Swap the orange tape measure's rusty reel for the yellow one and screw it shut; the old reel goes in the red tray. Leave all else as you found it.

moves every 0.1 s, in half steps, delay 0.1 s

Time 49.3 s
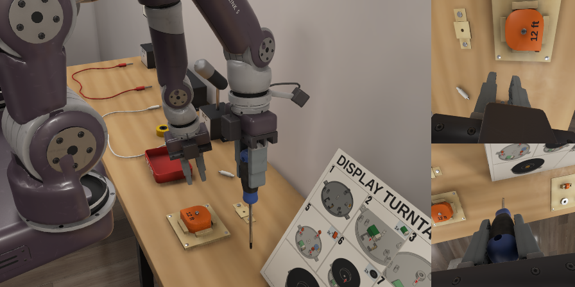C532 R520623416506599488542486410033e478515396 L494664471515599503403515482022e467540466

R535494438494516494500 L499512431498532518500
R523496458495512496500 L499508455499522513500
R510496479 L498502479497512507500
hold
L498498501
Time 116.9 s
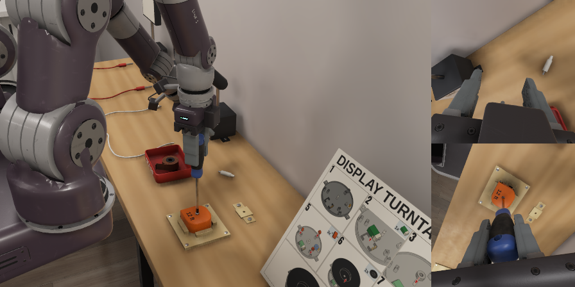C532 R493637457500600500550500587033e475524421 L503653525557578526485542410062e432558481

R499504498502622499500
R499504498502622499500
R501504497502622499500
R501504497502612499500
R499496498500568500500
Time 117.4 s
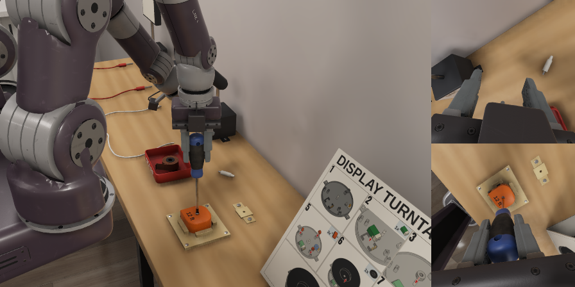C532 R493637457500600500600500497033e475524421 L503653525557578526485542410062e432558481

R499488498500510500500
R499486498500448500500
R498492497500404500500
R498496497500384500500
R498498497501378502500
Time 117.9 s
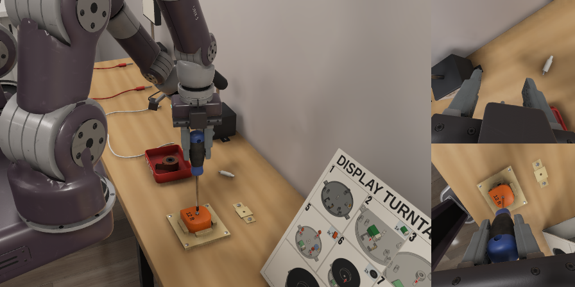C532 R493636457500600500597500526033e475523420 L503653525557578526485542410062e432558481

R498498497499378503500
R499498498498380501500
R499498498500378500500
R498498497500378500500
R498498497500378500500
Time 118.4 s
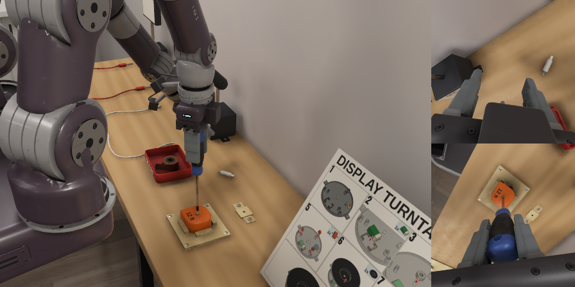C532 R493636457500600500519500598033e475523420 L503654525557578526485542410062e432558481

R499498498498378501500
R499500498498378501500
R499500498501378502500
R498498497501378502500
R499496496500378500500
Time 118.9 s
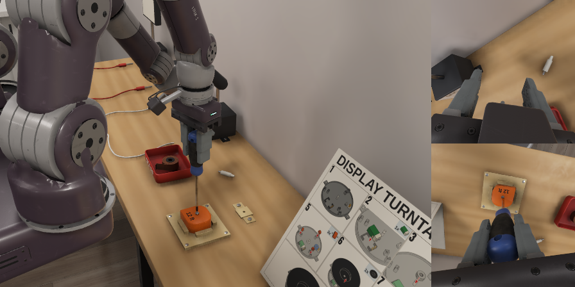C532 R493636457500600500420500560033e475523420 L503653525557578526485542410062e432558481

R501498497500380500500
R499498498500378500500
R499498498500378500500
R499498498500378500500
R501498497500378500500
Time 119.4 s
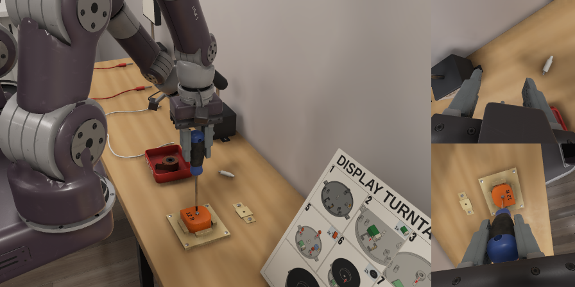C532 R493636457500600500411500455033e475523420 L503653525557578526485542410062e432558481

R501498497500382500500
R499500498500398500500
R499502498500424500500
R500508500500456500500
R499512498
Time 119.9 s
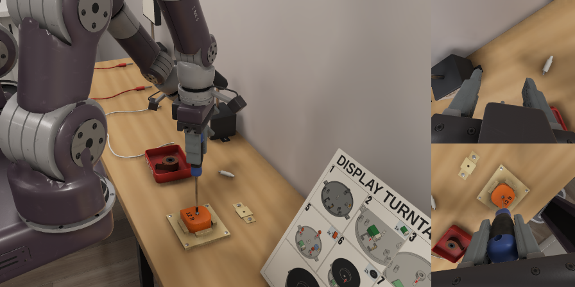C532 R493636457500600500479500402033e475523420 L503653525557578526485542410062e432558481

R499510498
hold
hold
hold
R498504497502548499500
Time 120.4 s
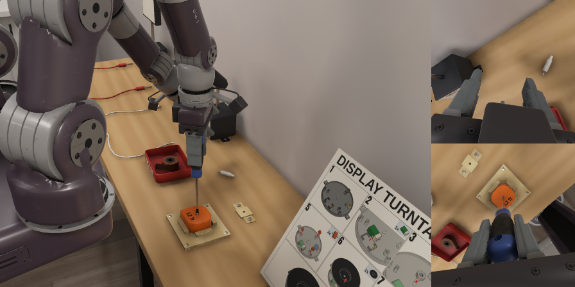C532 R493637457500600500482500402033e475524421 L503653525557578526485542410062e432558481

R498504497502596499500
R498504497502618499500
R498504497502620499500
R498504497502620499500
R498504497500620500500
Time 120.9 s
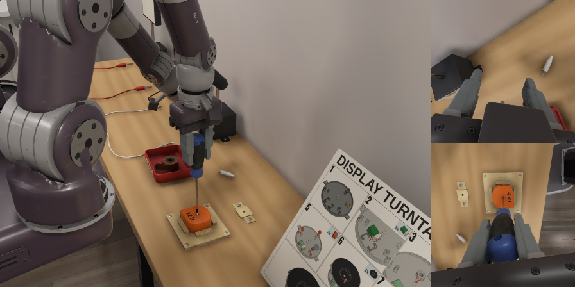C532 R493637457500600500413500450033e475524421 L503653525557578526485542410062e432558481

R499504498500622500500
R498504497502620499500
R498504497502620499500
R498504497502622499500
R499504498502620499500
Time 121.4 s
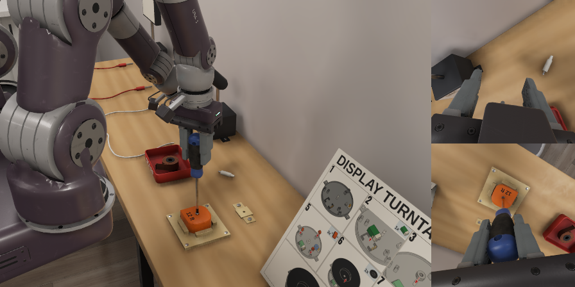C532 R493637457500600500416500554033e475524421 L503653525557578526485542410062e432558481

R499504498502620499500
R499504498502620499500
R499504498502620499500
R498504497502620499500
R498504497502620499500
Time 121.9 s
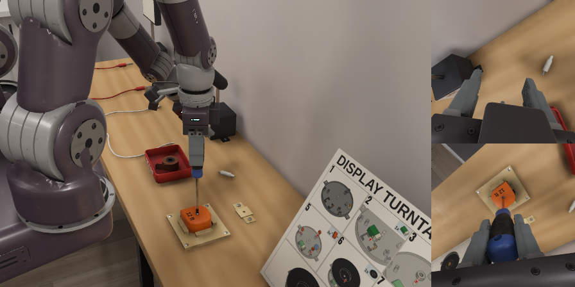C532 R493637457500600499509501600033e475524421 L503653525557578526485542410062e432558481

R499504498502620499500
R499504498502620499500
R499504498502622499500
R499504498502622499500
R499504498502620499500
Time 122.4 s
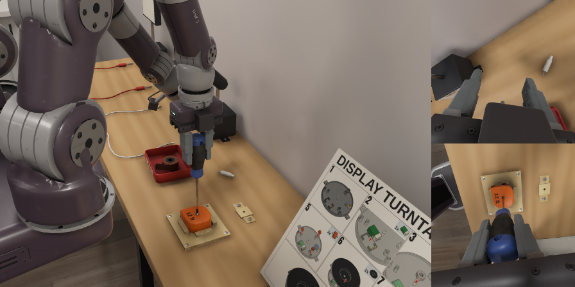C532 R493637457500600500592500539033e475524421 L503653525557578526485542410062e432558481

R498502497502612499500
R498494497502566499500
R499488498500510500500
R499486498500450500500
R498492497500404500500
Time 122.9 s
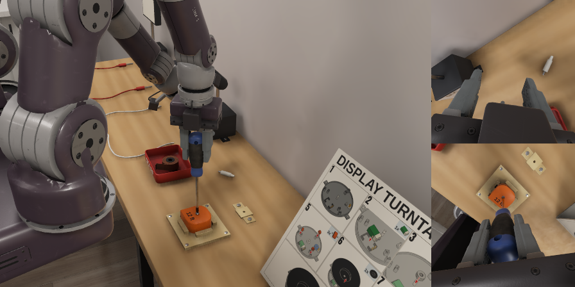C532 R493636457500600500599500486033e475523421 L503654525557578526485542410062e432558481

R498496497501382502500
R499498498499380503500
R499498498500380500500
R499498498500378500500
R498498497500378500500
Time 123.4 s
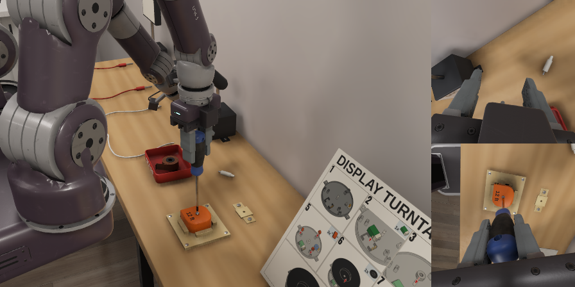C532 R493636457500600500560500580033e475523420 L503653525557578526485542410062e432558481

R498498497498378501500
R499498498498378501500
R499498498501378502500
R499498498501378502500
R501498497500380500500
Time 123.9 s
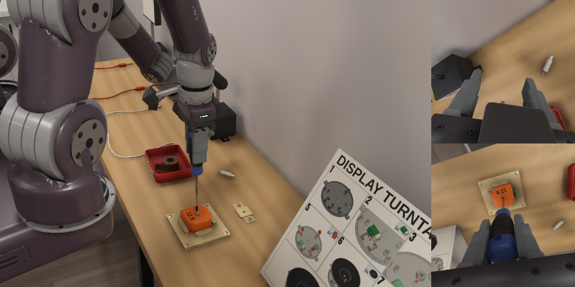C532 R493636457500600500454499589033e475523420 L503653525557578526485542410062e432558481

R501498497500378500500
R498498497500378500500
R498500497500378500500
R499498498500378500500
R501498497500380500500
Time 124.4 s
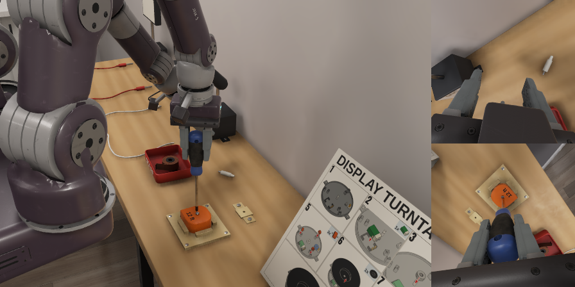C532 R493636457500600500400500498033e475522420 L503653525557578526485542410062e432558481

R501498497500378500500
R499498498500378500500
R499498498500380500500
R499500498500398500500
R499502498500422500500
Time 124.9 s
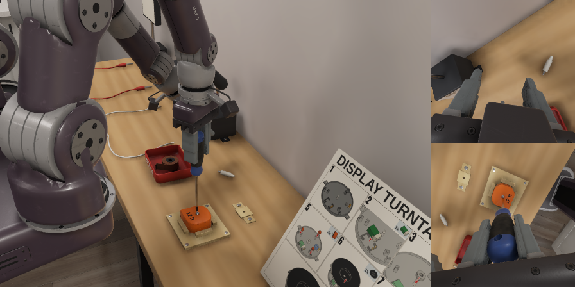C532 R493636457500600500456500410033e475522420 L503653525557578526485542410062e432558481

R499508498500456500500
R498514497
hold
R499504498
hold
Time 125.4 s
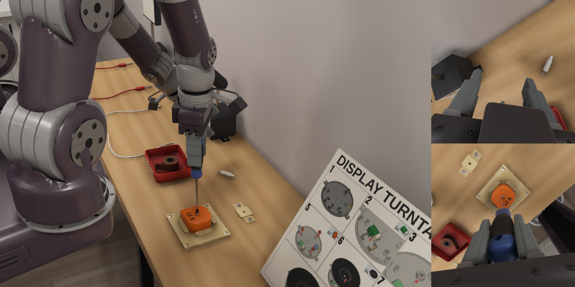C532 R493637457500600500482500402033e475523421 L503653525557578526485542410062e432558481

hold
R498504497500548500500
R498504497502596499500
R498504497502618499500
R498504497500620500500
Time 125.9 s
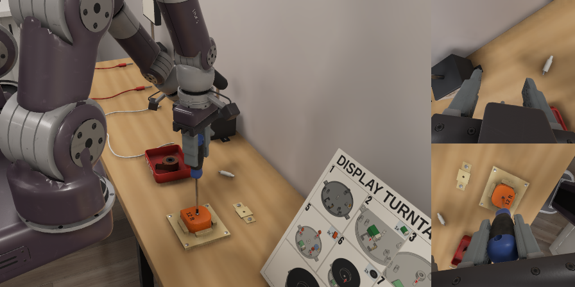C532 R493637457500600500442500419033e475524421 L503653525557578526485542410062e432558481

R499504498500620500500
R498504497500622500500
R498504497502622499500
R498504497502622499500
R499504498500620500500
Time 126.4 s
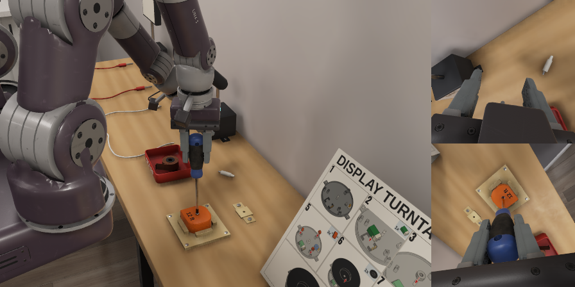C532 R493638457501600500401501514033e475523421 L503653525557578526485542410062e432558481

R499504498500620500500
R499504498500620500500
R498504497502620499500
R498504497502620499500
R499504498502622499500
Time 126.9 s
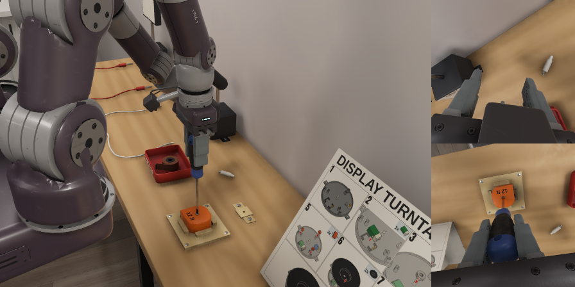C532 R493638457501600500465500594033e475524422 L503653525557578526485542410062e432558481

R499504498500622500500
R499504498502620499500
R499504498502620499500
R499504498502622499500
R499504498502622499500
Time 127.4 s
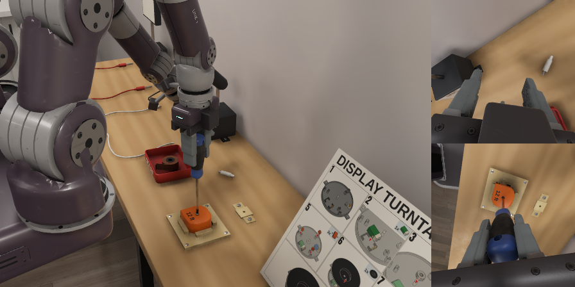C532 R493638457500600499567500574033e475524422 L503653525557578526485542410062e432558481

R499504498502620499500
R499504498502620499500
R498504497502612499500
R498496497502566499500
R499488498501512502500
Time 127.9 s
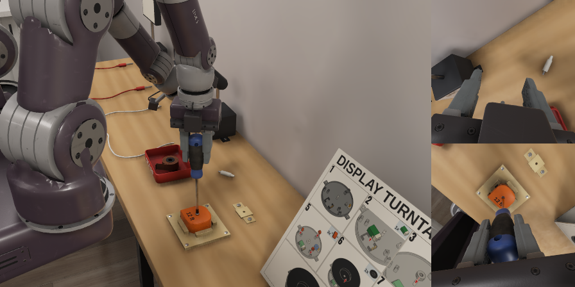C532 R493638457500600500598500482033e475524422 L503653525557578526485542410062e432558481

R499486498501454502500
R499492498500410500500
R498496497500392500500
R499498498500388500500
R499498498500388500500
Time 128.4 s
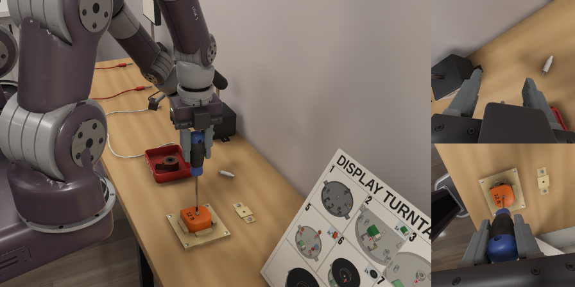C532 R493636457500600500591500542033e475523421 L503653525557578526485542410062e432558481

R499498498498388501500
R498498497498388501500
R498498497501386502500
R498498497501388502500
R498498497500386500500
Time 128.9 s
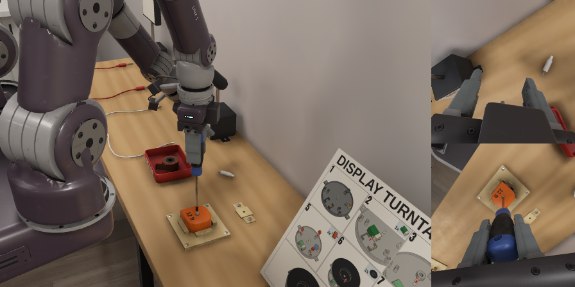C532 R493636457500600500510500599033e475523421 L503653525557578526485542410062e432558481

R499498498500388500500
R501498497498388501500
R501498497498388501500
R499500498500390500500
R498500497500404500500
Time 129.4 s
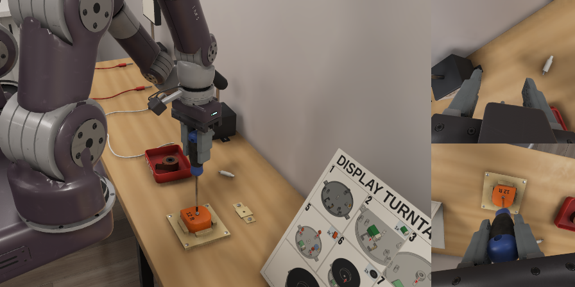C532 R493636457500600500420500560033e475523421 L503653525557578526485542410062e432558481

R498502497500424500500
R499508498500454500500
R499514498
hold
R498504497
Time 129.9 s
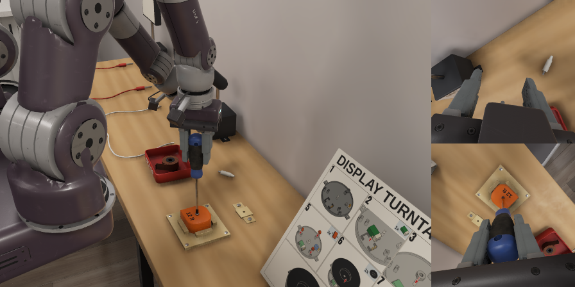C532 R493638457500600500402500518033e475524422 L503653525557578526485542410062e432558481

hold
hold
R499504498500546500500
R499504498500590500500
R499504498500608500500
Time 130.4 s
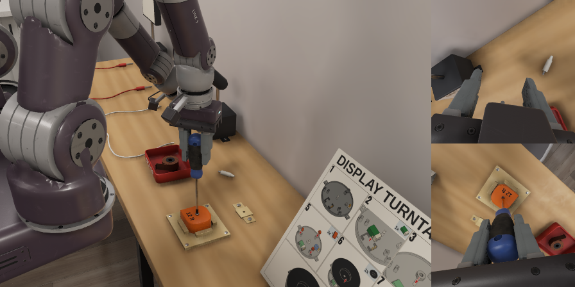C532 R493638457500600500408500538033e475524422 L503653525557578526485542410062e432558481

R499504498502610499500
R498504497502612499500
R498504497502612499500
R499504498502612499500
R499506498500612500500
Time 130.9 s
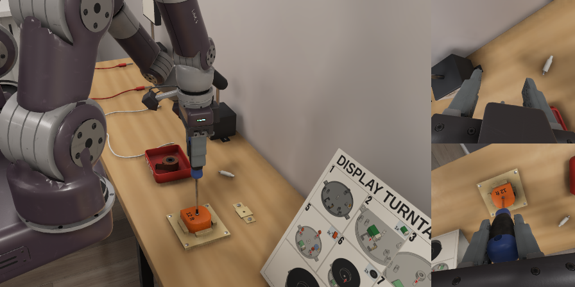C532 R493638457501600500482500598033e475524422 L503653525557578526485542410062e432558481

R499506498500612500500
R499506498502612499500
R499506498503612501500
R499506498503608501500
R499506498503584501500
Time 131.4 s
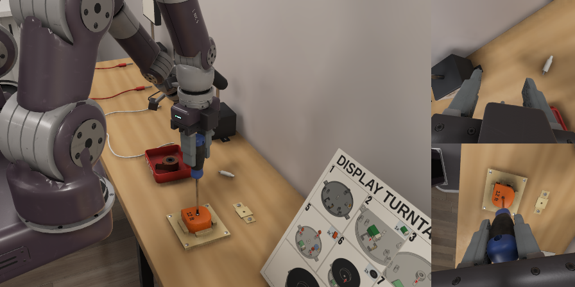C532 R493638457500600499572500569033e475524422 L503653525557578526485542410062e432558481

R498506497502558499500
R496506498502546499500
R499498498500498500500
hold
hold
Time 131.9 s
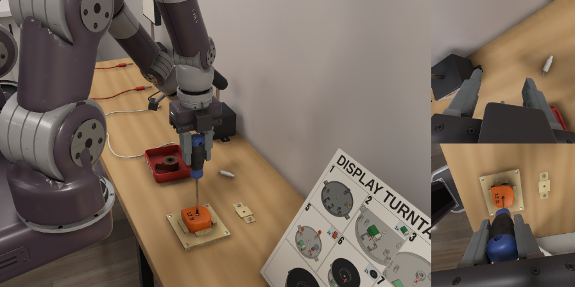C532 R493638457501600499589500546033e475524422 L503654525557578526485542410062e432558481

hold
hold
R499482498500496500500
R501466497502492499500
R506450501502486499500
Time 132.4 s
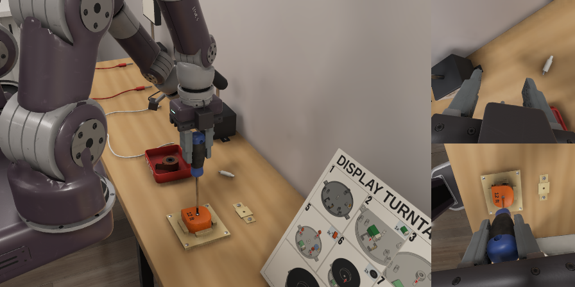C532 R493635457500600500588500548033e475523421 L503653525557578526485542410062e432558481

R511446505501480494500
R524468515501464487500
R533498524503448479500
R539514529503440476500
R537516530503438476500
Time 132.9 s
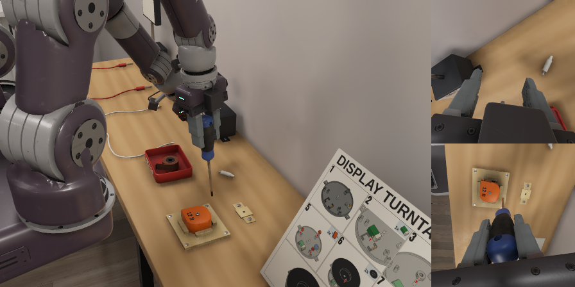C532 R499629461511599503567490573033e473519418 L503653525557578526485542410062e432558481

R536514529502438477500
R533514528500436478500
R532512529500436478500
R530512530500438478500
R527510530497438478500
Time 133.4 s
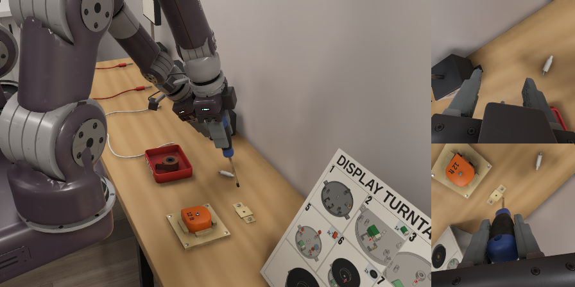C532 R508633470526595515513481597033e474523422 L503653525557578526485542410062e432558481

R526510531497438478500
R523508530497438478500
R520506530497438478500
R520504530497436478500
R517504529497436478500 L497496495
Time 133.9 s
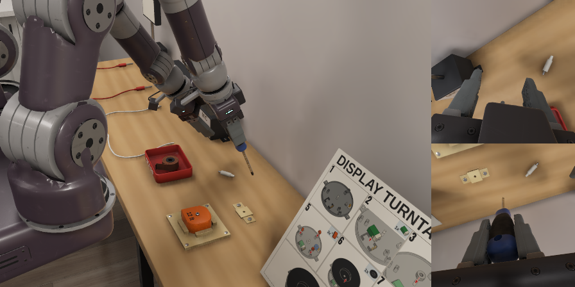C532 R515635479532590529455487589033e477529424 L503653525557578526485542410062e432558481

R516504528497438478500 L491490482498502497500
R513502527498438479500 L483480463497506495500
R509498528500438478500 L471468442494508492500
R507496529500438476500 L465458427495512489500
R506494527502440474500 L468442427499516488500
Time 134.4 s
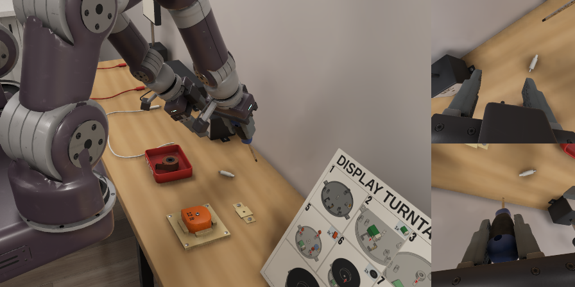C532 R519636487528585545413503549033e480534422 L499649516562576522483540410062e428553478

R505494525503440476500 L475432430506520491500
R505492525503440476500 L490426446514524496500
R502492525505440475500 L503424464522524500500
R500490524507440474500 L515428483526522502500
R498488523508440473500 L524440496528520505500
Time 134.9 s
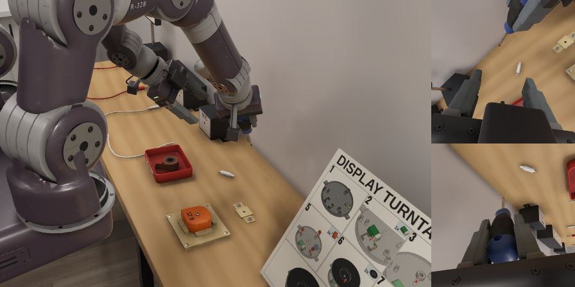C532 R520635494517577561403524496033e482541419 L495630503569570519469552420062e419537469

R497486521508440473500e510530486 L531452506528518505500e513468498
R496486519511442473500 L533466509522516504500
R492484517513444472500 L530490509514510503500
R491484516514444471500 L527508508508504502500e527510511
R493484514515446473500e508514497 L515510504e521510510
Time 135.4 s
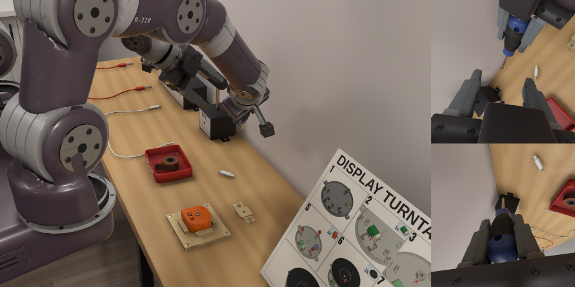C532 R519632500499569573427549452033e485548417 L503622505568569523457564436062e422531468

R493486512513452477500
R494488509509464482500 L499498498
R493490504507476488500
R497494502506488494500
hold
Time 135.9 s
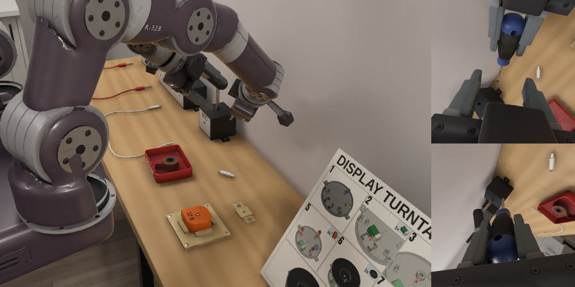C532 R517629503485563576456565437033e489552417 L505623506568569524457564437062e425532469

Re498510497 Le501498502
hold
R498498497500500500500
hold
hold
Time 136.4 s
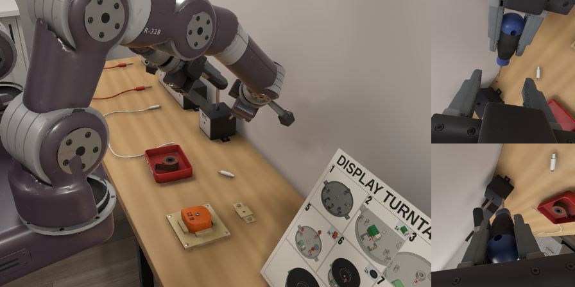C532 R517629503485563576457565438033e489554416 L505623506568569524457564436062e425532469

L508510502
L521522505e530514516
L530530509e541522521
L536534510
L536536510
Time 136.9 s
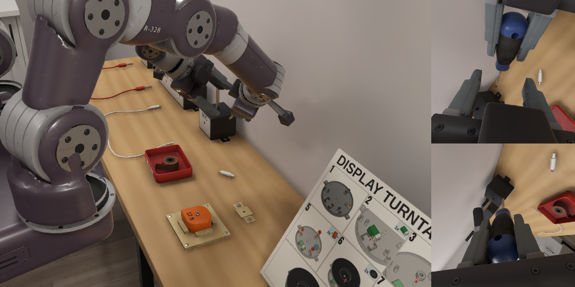C532 R518629503485563576457565438033e489553417 L510629507568569524457564436062e430534472

L531532510
L526526509
L521520505
L511510502
hold
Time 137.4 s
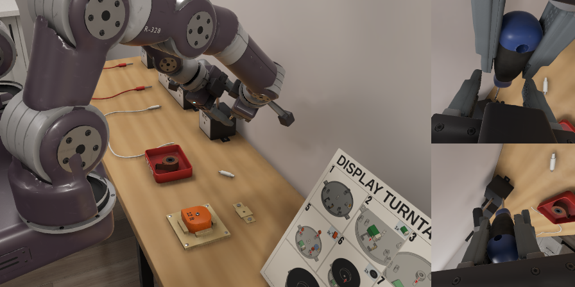C532 R517629503485563576457565438033e489553417 L518636510568569524457564436062e438543475

hold
L497496499500500500460
L497498499500500500460
L499498498500500500460
L499498498500500500471
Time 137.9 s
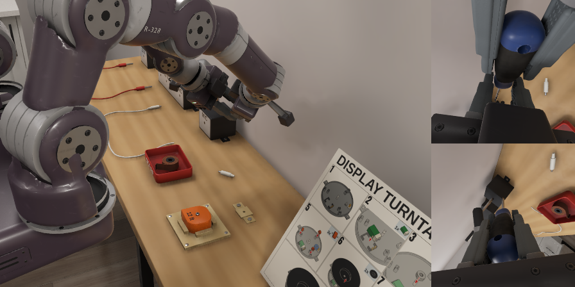C532 R517629503485563576457565438033e489553417 L518636510568569524457564436027e438543476

hold
hold
R499498498500500500529
hold
hold
R497498499
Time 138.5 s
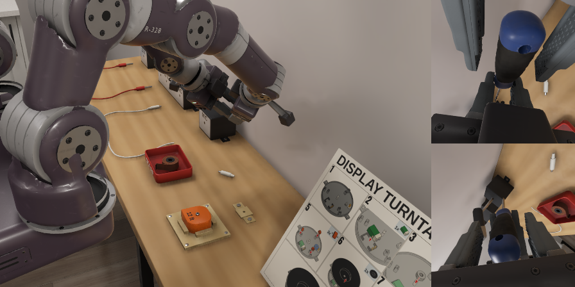C532 R518629503485563576457565437062e489553417 L518636510568569524457564436026e438543476

R499490491
R503476472
R507460449 L498498497
R510444433
R512448422496498498532
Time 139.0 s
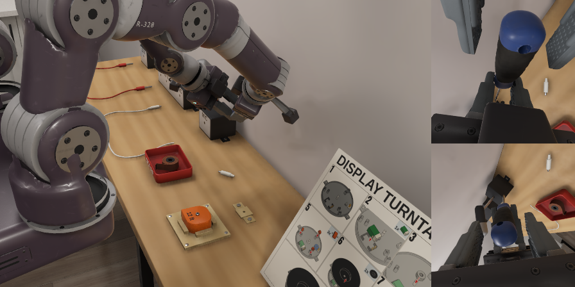C532 R519624496485563576457565438062e488549413 L518637510568569523457564436026e438543476

R515470418491498494500e487464456
R516514427484498487500e490486471 L488504503498496501500
R515564447477498480500e498510494 L472518512498490504500e498502504
R512596461473498477500 L448536523497484509500
R511604466472498476500 L423552532493478514500
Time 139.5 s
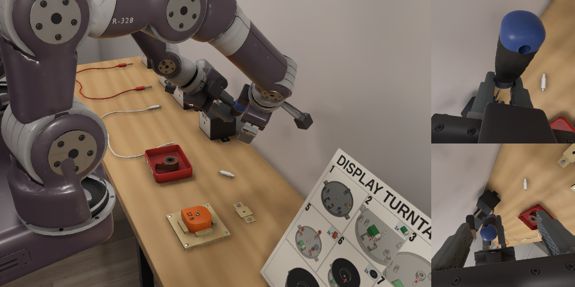C532 R524627479492573568465561429094e486543404 L514639511566571526459563434026e438544476

R510590469476498478500 L402560537492474520500
R506564477483498482500 L386560535496476527500
R502538484489500488500e502514506 L376554528499484534500e485502517
Re498508504 L369546520500494543500e496496512
R501502497 L367538514505506550500
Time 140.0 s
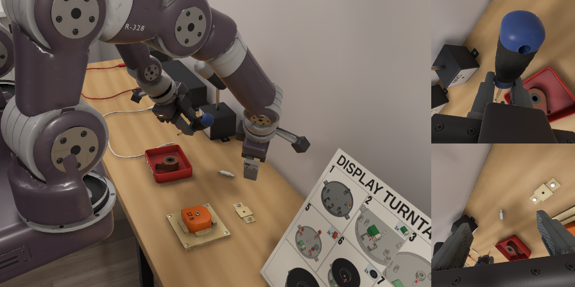C532 R526645473503583555475554420094e487549407 L487655520542585533459550424026e433547480

L368536504506518556500
L376534499510526561500
L388532495510532561500
L402530491510534558500
L413532486512536557500
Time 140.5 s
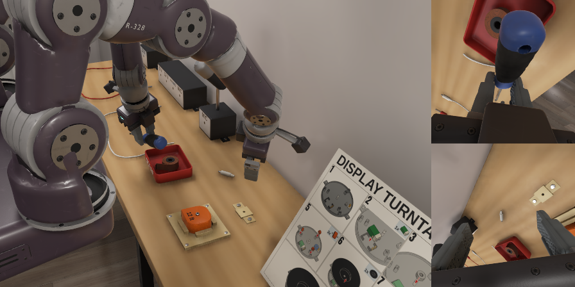C532 R526645473503584555474554420094e487550407 L455664521502594535425525439026e443542492

L429538487511532548500
L450546490507522536500
L472550495505512521500
L489546495501506509500
L496530498
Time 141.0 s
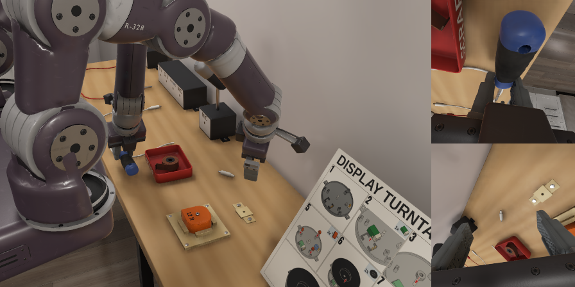C532 R526645473504583555474554420094e487550407 L442677519479588542410500456026e454555495

L499512498
hold
hold
hold
hold
L497500499
